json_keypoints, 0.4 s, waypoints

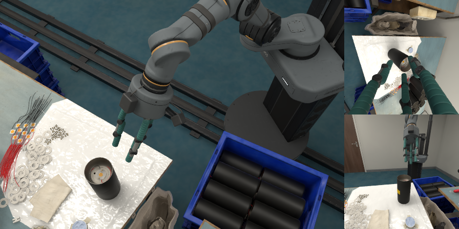R 731 205 996, 48 22 -85, 12 94 32, 51. Base. Camera 754 576 1782, -18 -46 -87, -93 37 0
{"arm": {"points": [673.1, 178.4, 1098.0, 726.4, 171.4, 985.0, 735.3, 238.2, 1007.4]}, "base": [0.0, 0.0, 0.000]}

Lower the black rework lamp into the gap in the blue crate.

{"arm": {"points": [696.2, 180.2, 1091.8, 739.4, 181.3, 974.2, 768.0, 238.6, 1007.3]}, "base": [0.0, 0.1, 0.000]}
